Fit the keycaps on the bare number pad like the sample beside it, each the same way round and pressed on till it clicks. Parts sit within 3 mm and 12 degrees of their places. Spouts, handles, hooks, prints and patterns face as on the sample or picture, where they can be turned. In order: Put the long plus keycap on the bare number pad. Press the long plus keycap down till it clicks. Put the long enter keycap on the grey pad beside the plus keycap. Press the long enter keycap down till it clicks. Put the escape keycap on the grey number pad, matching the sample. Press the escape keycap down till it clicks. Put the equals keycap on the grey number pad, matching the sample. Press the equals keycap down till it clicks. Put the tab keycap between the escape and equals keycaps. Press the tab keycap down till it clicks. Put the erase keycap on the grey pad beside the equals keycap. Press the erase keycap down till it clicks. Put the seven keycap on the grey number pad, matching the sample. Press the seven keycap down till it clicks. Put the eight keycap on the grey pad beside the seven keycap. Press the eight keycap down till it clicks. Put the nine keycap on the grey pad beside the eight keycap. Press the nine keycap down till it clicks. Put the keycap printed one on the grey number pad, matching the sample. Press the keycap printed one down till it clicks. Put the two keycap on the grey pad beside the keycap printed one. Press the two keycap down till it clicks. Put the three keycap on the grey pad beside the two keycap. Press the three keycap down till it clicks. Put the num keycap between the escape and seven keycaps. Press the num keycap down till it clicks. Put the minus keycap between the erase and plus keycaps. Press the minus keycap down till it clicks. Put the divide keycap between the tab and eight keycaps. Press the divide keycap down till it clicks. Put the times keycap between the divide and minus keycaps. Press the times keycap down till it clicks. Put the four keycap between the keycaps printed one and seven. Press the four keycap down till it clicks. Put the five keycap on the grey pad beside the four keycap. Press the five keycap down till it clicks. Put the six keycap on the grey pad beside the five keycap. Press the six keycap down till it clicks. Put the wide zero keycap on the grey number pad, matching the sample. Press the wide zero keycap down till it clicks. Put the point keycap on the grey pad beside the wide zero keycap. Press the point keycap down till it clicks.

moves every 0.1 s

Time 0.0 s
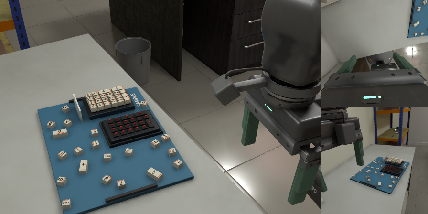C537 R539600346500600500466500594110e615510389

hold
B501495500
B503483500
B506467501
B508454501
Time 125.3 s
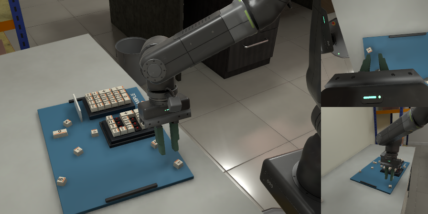C537 R506658416511597477411500455023e570541418

R520504489500470499500
R513504493500481500500
R506502497
R502500499500498500500
hold
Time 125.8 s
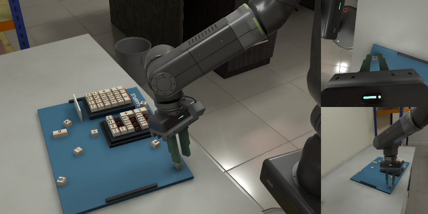C537 R512659413518597482429500430023e571540416

hold
hold
R501505500
R500509500500501500500
R500510500
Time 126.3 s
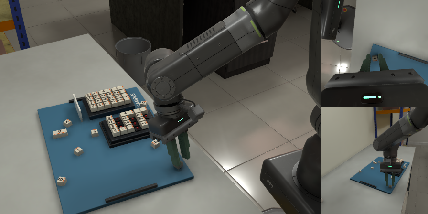C537 R512662413518597482428500430023e569541416

R500508500
R501506500
R501503500
R501501500
hold
R501500500500500500489
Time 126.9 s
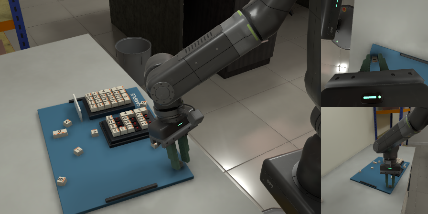C537 R512664413518597481428500430023e567542415

hold
hold
hold
hold
hold
R500492500
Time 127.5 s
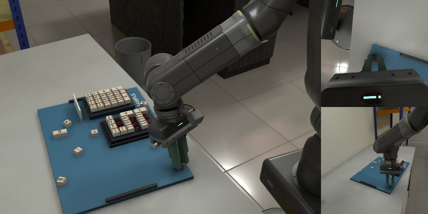C537 R512664413518597481428500430016e567542415

R499484501500501501500
R495480505500507501500
R489480510500516500500
R478483519500530499500
R468488527500541500500
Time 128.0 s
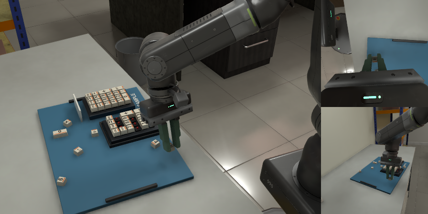C537 R505654419511597477410500457016e571540418

R463494531500547500500
R463497532500548500500
R463499533500548501500
R463500533501548501500
R463500534501548500500
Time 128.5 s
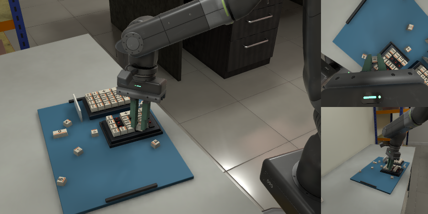C537 R485653436489597477410500543016e564543425

R464500534500548500500
R466499533500545501500
R471499530501540500500
R479499521501530500500
R488499512500519501500
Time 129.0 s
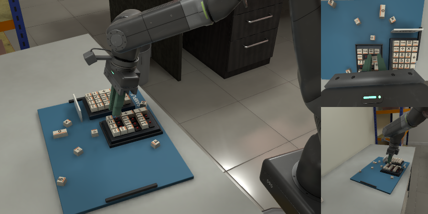C537 R470654451477597489456500590016e556547429

R495499505500509501500
hold
R501499500
hold
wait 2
R502504499
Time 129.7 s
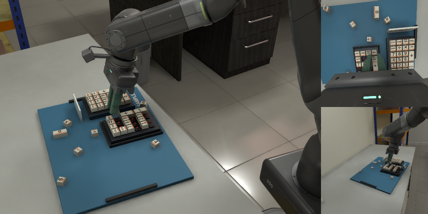C537 R468654452476597490463500593016e556547429

R502508499
R501510499
R501508500500501500500
R501505500
R501503500500500500510
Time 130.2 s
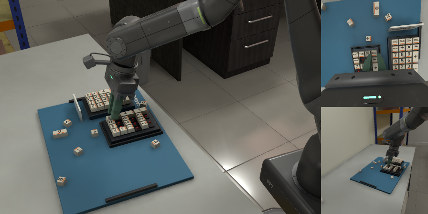C537 R468658452476597490464500593016e554548429

R501501499500500500505
hold
hold
hold
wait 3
R501495500
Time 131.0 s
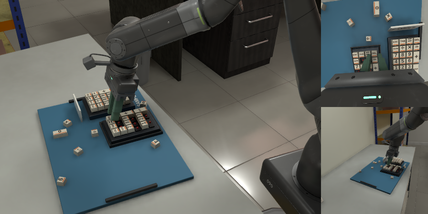C537 R468658452476597490464500593021e553549429

R502492500500500500486
R502493500
hold
hold
hold
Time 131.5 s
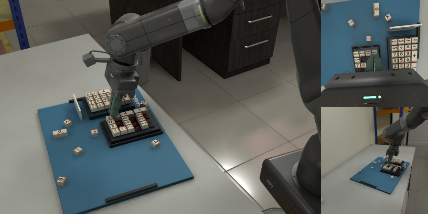C537 R469656452476597490464500593003e555548429

hold
hold
R501502500
R501504500
R501507499
R500508499
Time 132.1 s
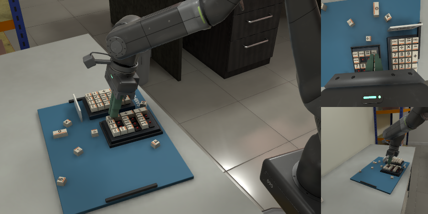C537 R469658452476597491464500593003e554548429

R500511499
R500514499
hold
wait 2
R500510499
R501506499
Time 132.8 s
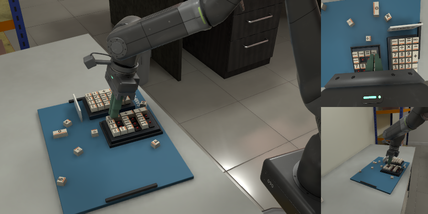C537 R469658453475596491464500593003e553549430

R501500499
R500495498500500500520
R494494494
R487496490500502500500
R476499483500504500500
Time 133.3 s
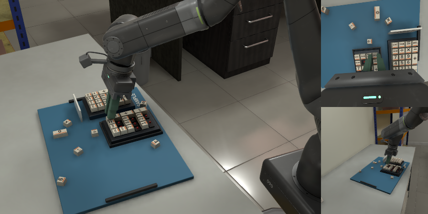C537 R467656451476597491464500593013e553549428

R469500478500504500500
R474504481500503500500
R485509488500502500500
R494506494500501501500
R499501498
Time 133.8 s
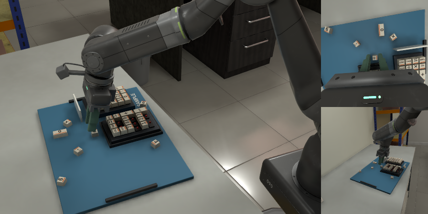C537 R454659443476597492470500595023e545554425

R501499500
hold
R501500500
R501504500500501500500
R501508500500502500500
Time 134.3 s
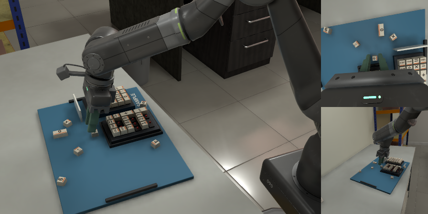C537 R454661443475597492471500596023e544554425

R501509500
R501508500
R501505500
R501502499
hold
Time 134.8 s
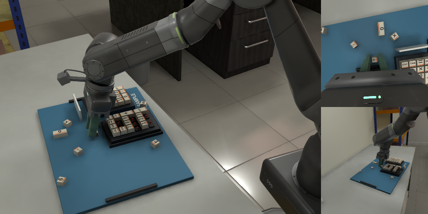C537 R454664443475597492471500596023e543555425

hold
R501499500500500500489
hold
hold
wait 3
R502492500
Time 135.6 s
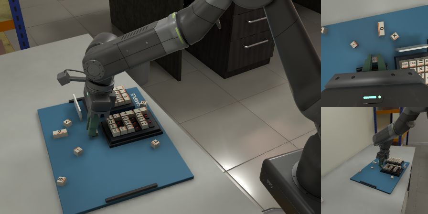C537 R454664443475597492471500596015e543555425

R502485500500501500500
R504480500500507500500
R507481500500514500500
R512483502501527500500
R517487504500538500500
